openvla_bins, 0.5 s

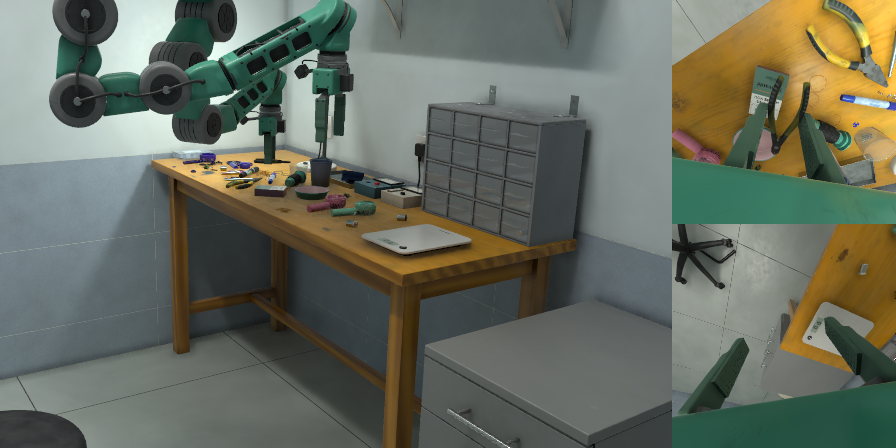R -13 -197 1651, -3 97 26, 33 -24 91, 104. L -198 -184 2277, -3 97 26, 10 -25 96, 41. Base. Camera 1254, 3 -96 -26

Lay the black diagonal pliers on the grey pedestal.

128 128 128 128 128 128 255 128 128 128 128 128 128 62 163 104 111
